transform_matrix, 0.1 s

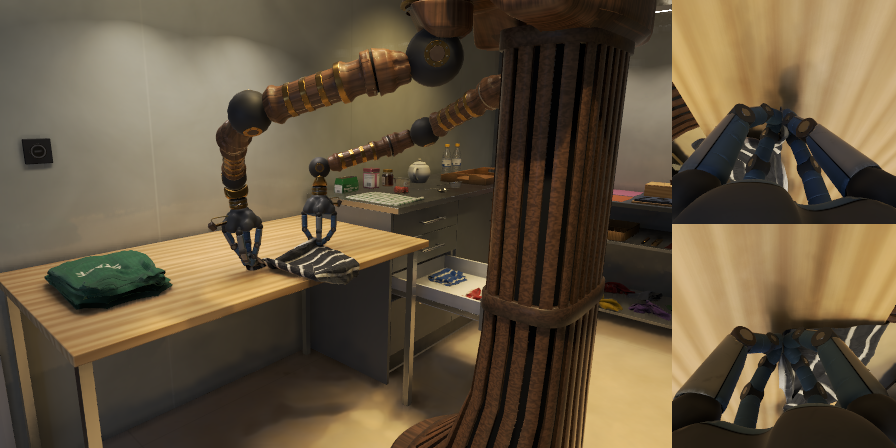R 754 -35 847, -7 9 -99, -70 70 11, 1, tips 0 -11 175, 11 0 174, 2 9 174, -10 -2 174. L 754 297 848, -7 -9 -99, 70 70 -11, 0, tips 0 6 182, 12 -3 175, 5 -12 183, -9 -3 181. Base. Camera -529 1184 1319, 68 -70 -22, -72 -70 0
right matrix: -0.707 -0.704 -0.072 0.754 -0.707 0.701 0.090 -0.035 -0.013 0.114 -0.993 0.847; gripper: 0.001; thumb: 0.000 -0.011 0.175; index: 0.011 0.000 0.174; middle: 0.002 0.009 0.174; ring: -0.010 -0.002 0.174
left matrix: -0.708 0.702 -0.069 0.754 0.706 0.703 -0.088 0.297 -0.013 -0.111 -0.994 0.848; gripper: 0.000; thumb: 0.000 0.006 0.182; index: 0.012 -0.003 0.175; middle: 0.005 -0.012 0.183; ring: -0.009 -0.003 0.181
base: 0.000 0.000 0.000

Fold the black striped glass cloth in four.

right matrix: -0.706 -0.704 -0.073 0.754 -0.708 0.701 0.090 -0.036 -0.012 0.115 -0.993 0.847; gripper: 0.000; thumb: 0.000 0.011 0.158; index: -0.021 0.000 0.148; middle: 0.000 -0.024 0.146; ring: 0.022 0.000 0.147
left matrix: -0.709 0.702 -0.071 0.754 0.706 0.703 -0.087 0.298 -0.012 -0.112 -0.994 0.847; thumb: 0.000 -0.033 0.154; index: -0.023 0.000 0.146; middle: 0.000 0.043 0.137; ring: 0.039 0.000 0.137
base: 0.034 0.000 0.000
